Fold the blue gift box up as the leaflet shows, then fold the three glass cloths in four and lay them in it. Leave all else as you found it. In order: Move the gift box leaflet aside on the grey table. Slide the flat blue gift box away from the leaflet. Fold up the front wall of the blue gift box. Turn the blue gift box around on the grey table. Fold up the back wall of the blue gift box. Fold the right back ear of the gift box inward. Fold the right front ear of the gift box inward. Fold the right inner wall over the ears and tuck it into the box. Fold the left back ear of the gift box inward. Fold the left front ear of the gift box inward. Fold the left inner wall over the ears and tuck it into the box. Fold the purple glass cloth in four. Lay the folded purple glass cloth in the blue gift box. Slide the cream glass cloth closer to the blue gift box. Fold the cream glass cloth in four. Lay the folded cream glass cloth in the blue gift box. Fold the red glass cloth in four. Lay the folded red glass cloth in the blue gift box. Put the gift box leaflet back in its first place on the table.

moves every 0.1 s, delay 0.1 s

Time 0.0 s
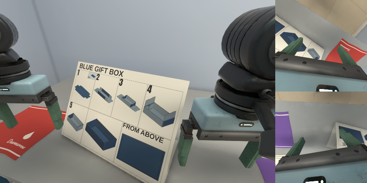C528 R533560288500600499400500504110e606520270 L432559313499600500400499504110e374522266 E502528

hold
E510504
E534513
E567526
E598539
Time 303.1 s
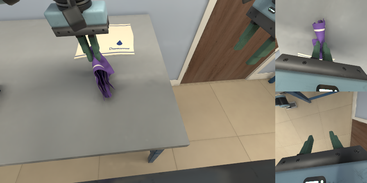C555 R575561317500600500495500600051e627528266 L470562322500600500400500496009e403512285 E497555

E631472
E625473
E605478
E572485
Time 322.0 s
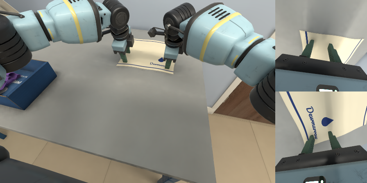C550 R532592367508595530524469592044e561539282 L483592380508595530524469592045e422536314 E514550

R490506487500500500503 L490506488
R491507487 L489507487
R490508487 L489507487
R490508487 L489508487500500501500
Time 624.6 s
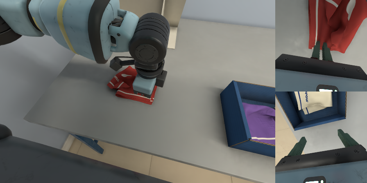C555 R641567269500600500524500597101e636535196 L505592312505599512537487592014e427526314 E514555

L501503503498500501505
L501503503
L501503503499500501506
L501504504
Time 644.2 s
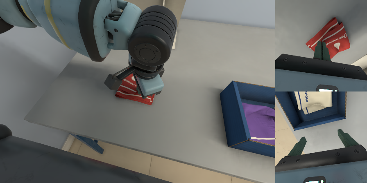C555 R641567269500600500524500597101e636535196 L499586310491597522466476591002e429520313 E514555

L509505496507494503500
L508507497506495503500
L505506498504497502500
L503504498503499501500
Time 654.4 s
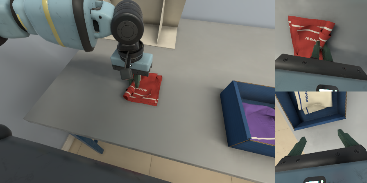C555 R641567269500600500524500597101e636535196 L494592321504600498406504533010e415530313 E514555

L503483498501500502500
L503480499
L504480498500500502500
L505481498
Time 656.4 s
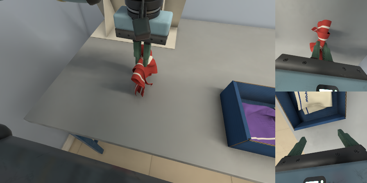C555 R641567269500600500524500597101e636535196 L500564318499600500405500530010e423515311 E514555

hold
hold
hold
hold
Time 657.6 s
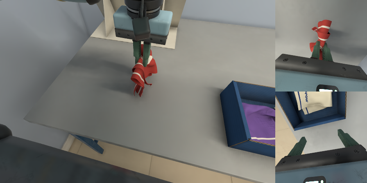C555 R641568269500600500524500597101e636535195 L499563318499600500404500529010e423515311 E514555

R501510499 L486476500500498500500e489487494
R501510500 L486474500500498500500e489486493
R500510500500500500503 L485475500500498501500e489487493
R500510500 L483477500
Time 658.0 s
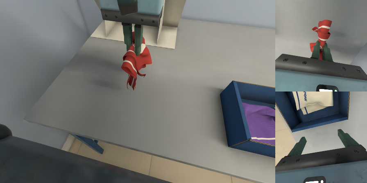C555 R642572269500600500524500597101e636536195 L494553318500600500404500527010e418510309 E514555

R501510500 L480479500501499500500
R501511500 L476487500501499500500
R500511500 L473492501502499500500
R500510500 L471496502
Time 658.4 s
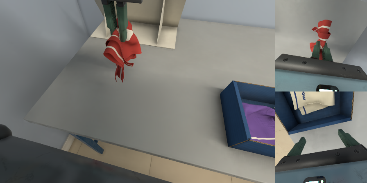C555 R642576269500600500524500597104e636537194 L485544318500600501403499525010e411507306 E514555

R500510500 L470497502502500500500
R499510500 L471497501502500499500
R499510500 L471496501502500499500
R498510501 L470496501502500500500e473502487
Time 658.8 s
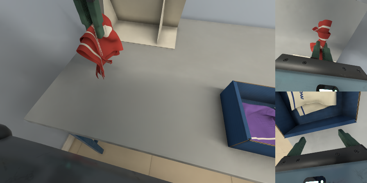C555 R642581269500600500524500597104e636537193 L472543319501600504403500525010e399509303 E514555

R496509501 L471497501502500500500
R494508501 L471497501502500500500
R494507502 L472497501
R494504502 L478497501501500500500
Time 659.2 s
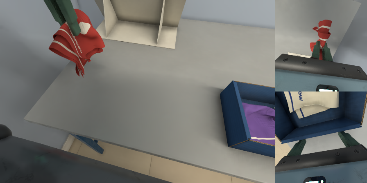C555 R640585269500600500524500597104e636538193 L459541319501600507403500525010e387511297 E514555

R495501501 L485498501501500500500
L492499500
hold
hold
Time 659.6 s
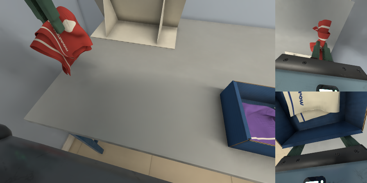C555 R638586270500600500524500597104e636538193 L452540320502600508403500525010e382513294 E514555

hold
hold
R498500501
R496500501
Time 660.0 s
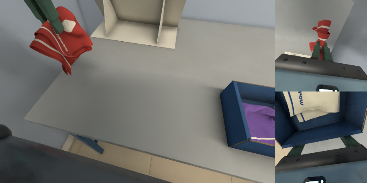C555 R638586270500600500524500597104e636538193 L452540320502600508403500525010e382513294 E514555

R494500501
R493500501
R492500502
R489500503
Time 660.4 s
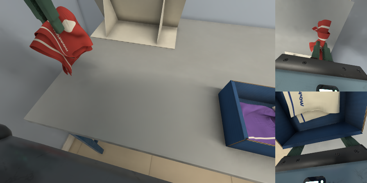C555 R636586270500600500524500597104e636538194 L452540320502600508403500525010e382513294 E514555

R486500504
R483500504
R478500505
R474500506
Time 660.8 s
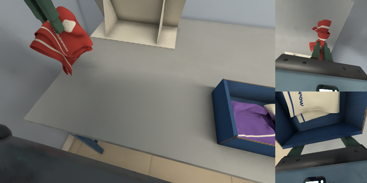C555 R630586272500600500524500597104e636538195 L452540320502600508403500525010e382513294 E514555

R471500507
R468500508
R466500508
R465500508e499496520
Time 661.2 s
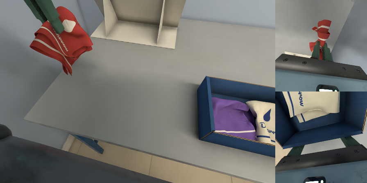C555 R617586275501600500524500597104e636538201 L452540320502600508403500525010e382513294 E514555

R465500509
R465500509
R464501509
R465500508
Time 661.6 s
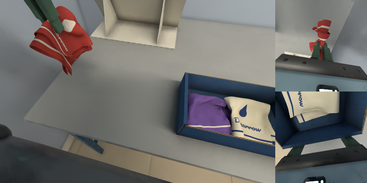C555 R602586279501600500524500597104e635537210 L452540320502600508403500525010e382513294 E514555

R465500508
R464500509e493495528
R464500509
R465500508
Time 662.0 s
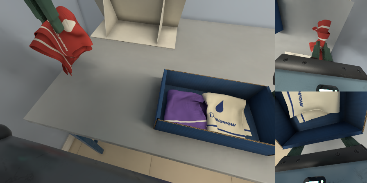C555 R586586283501600500524500597104e633536222 L452540320501600508403500525010e382513294 E514555

R465501508
R465500509
R465500509
R465500508
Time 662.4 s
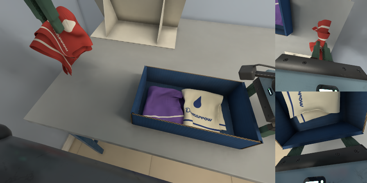C555 R571586287501600500524500597104e628536235 L452540320501600508403500525010e382513294 E514555

R465500508e481496530
R465500508e480496529
R465500509e479497528
R465500509e476498528
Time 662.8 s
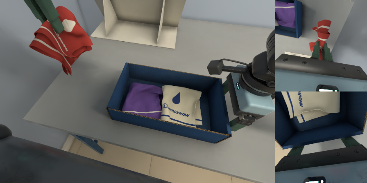C555 R555586291501600500524500597104e620534249 L452540320501600508403500525010e382513294 E514555

R465500508e476498526
R465501508e474497525
R465501509e473498524
R465500509500500500500
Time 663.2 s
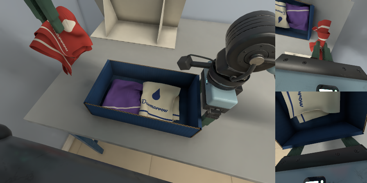C555 R540587295501600500524500597104e609534261 L452540320501600508403500525010e382513294 E514555

R467500508
R469500507
R471500507
R473500506
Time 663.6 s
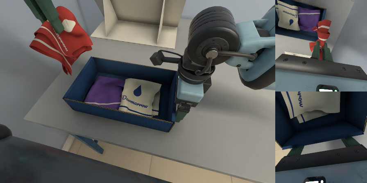C555 R525586298501600500524500597104e597533270 L452540320502600508403500525010e382513294 E514555

R477500505
R480500505
R484500504
R487500503
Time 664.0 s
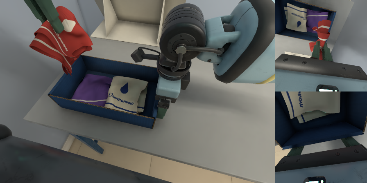C555 R515586301501600500524500597104e587533275 L452540320502600508403500525010e382513294 E514555

R490500502
R494500502
R497500501
hold
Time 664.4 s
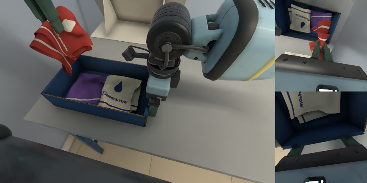C555 R510586302501600500524500597104e583533277 L452540320502600508403500525010e382513294 E514555

hold
R510496497 L504500499
R522492494500500500496 L507501498
R532488490 L512501496
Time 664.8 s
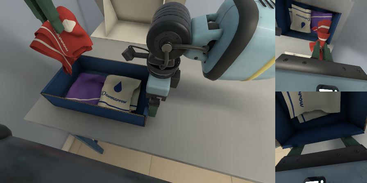C555 R512586302501600500524500597104e585533277 L452540319502600508403500525010e383513294 E514555

R539485487500500500496e537491480 L514502495499500500500
R542483486e538490477 L514503495e510493504
R542484485499500500496e537492474 L514503495499500500500
R541484484 L514503495499500500500
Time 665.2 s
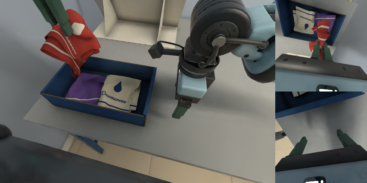C555 R528580296500600501524499597096e599530268 L458541318501600507403500525010e386511296 E514555

R541484485500500500496 L514504496499500500500
R542484485 L514505496499500500500
R542484485499500500497 L514505496499500500500
R542484484 L514505495499500500500
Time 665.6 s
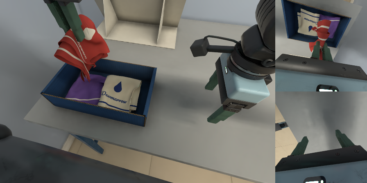C555 R546573289500600500524500597088e614528255 L464543316501600506403500525010e390510299 E514555

R541484484500500499496 L514504496499500500500
R542485484e523496462 L514505496499500500500e506498503
R542485485e521497461 L513506496499500500500e512499505
R542488485e518502462 L513507495499500501500
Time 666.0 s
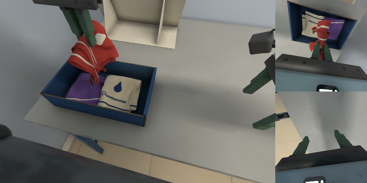C555 R564566282501600500524500597081e625527238 L470545314501600504403500525010e395509301 E514555

R543491485e517505460 L512508496498500501500
R544494485e514507461 L510510497498500500500
R543495485e511505461 L509511497498500500500
R534496488e507503470 L506509498498500500500
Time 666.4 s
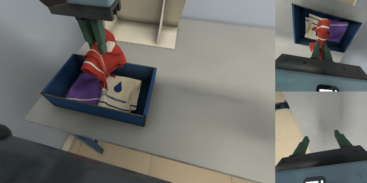C555 R583561275500600500524500597081e633529221 L475549312500600502403500525010e400509303 E514555

R523497492 L504507499
R511499496 L501504500499500500500
L500501500
R500500500
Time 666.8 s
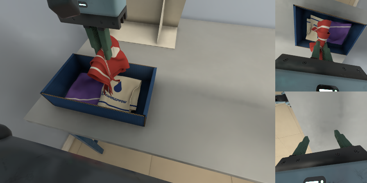C555 R594560271500600500524500597081e635530211 L477552311500600500403500525010e401511305 E514555

hold
hold
L498505501
L495511502500500498500
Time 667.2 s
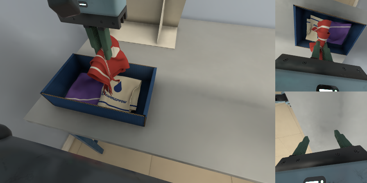C555 R594560271501600500524500597081e635530211 L477552311500600499403500525010e402510305 E514555

L492516502499500496500
L490518503499500495500
L488518504499500494500
L486517503498500493500
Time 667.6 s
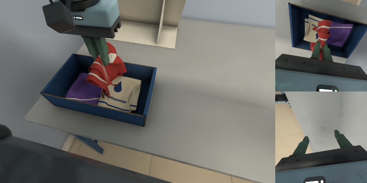C555 R594560271501600500524500597081e635530211 L474558312505600499403505525010e396516304 E514555

L485517503498499492500
L486516504498500492500
L486516504498500493500
L485516504498500493500
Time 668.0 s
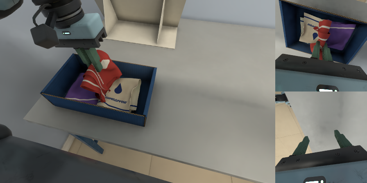C555 R594560271501600500524500597081e635530211 L468566314516599495404517524010e385524300 E514555

L485516504498500492500
L485516504499500492500
L486516503499500493500e480511483
L486517503498500493500e481509482
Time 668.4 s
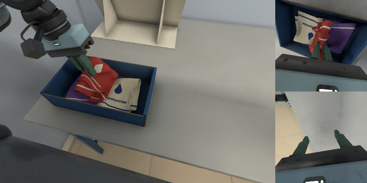C555 R594560271501600500524500597081e635530211 L461573315528596493407529524010e374531293 E514555

L486517504498500493500
L486516504498500493500
L489513503499500495500
L493509502500499497500
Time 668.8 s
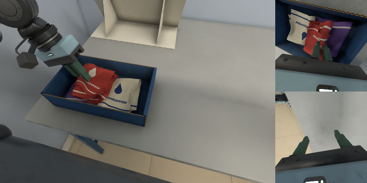C555 R594560271501600500524500597081e635530211 L455581317538592490411539523009e367536286 E514555

hold
L499501500
hold
hold
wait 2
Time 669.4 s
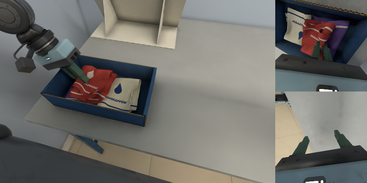C555 R594560271501600500524500597081e635530211 L453583317540591490412542522009e365537283 E514555

L497501500
L494501501500501500514
L493500501500500503500
L494497501501500506511
L495495501502500508500
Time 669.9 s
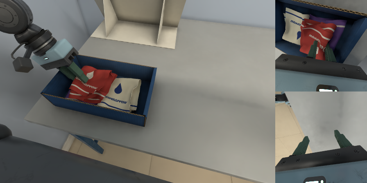C555 R594560271501600500524500597081e635530211 L451583318539592490411540522023e364537283 E514555

L494494501502500509500
L493494501502500509500
L493494502502500508504
L495492502502500507500
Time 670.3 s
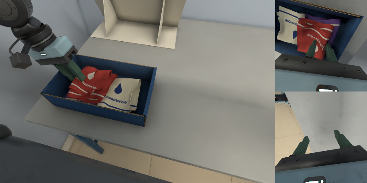C555 R594560271501600500524500597081e635530211 L449581318527596493407528523029e366535285 E514555

L496489501501500506503
L497487501501500505500
L498487501501500504500
L499487500501500503500
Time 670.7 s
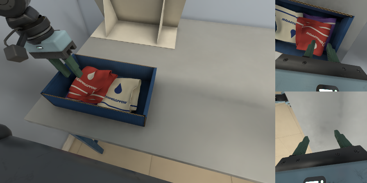C555 R594560271501600500524500597081e635530211 L447576319518598495405519524036e368533287 E514555

L500486500501500503504
L500486501500500503500
L501487501500500503500e505491504
L503487501501500503500e507489505
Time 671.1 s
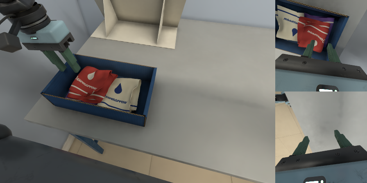C555 R594560271501600500524500597081e635530211 L446570319513599496404514524040e370530289 E514555

L504488502501500503504
L504488502501500504500
L505487502501500504500
L505487502501500504500
